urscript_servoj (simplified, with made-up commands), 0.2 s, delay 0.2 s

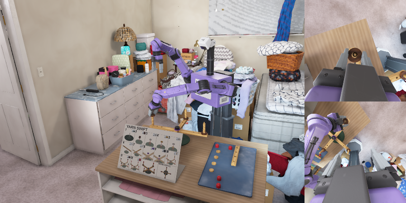R joints 153 9 43 54 28 -139 83, 497 -132 1338, 0 0 -100, 0 -100 0, 94. L joints 110 3 56 58 -13 -66 -35, 606 -76 1003, 2 -48 -88, -100 -5 0, 41. Torso joints 752. Base. Camera 1498 1486 1770, -47 -81 -34, -85 52 -6
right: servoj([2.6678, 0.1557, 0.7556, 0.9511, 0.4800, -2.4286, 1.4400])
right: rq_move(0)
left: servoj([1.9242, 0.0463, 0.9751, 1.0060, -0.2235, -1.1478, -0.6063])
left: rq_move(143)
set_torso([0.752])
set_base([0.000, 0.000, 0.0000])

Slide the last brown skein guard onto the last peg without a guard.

left: servoj([1.9124, 0.0452, 0.9690, 1.0079, -0.2309, -1.1315, -0.6160])
left: rq_move(169)
set_base([0.000, 0.000, 0.0002])
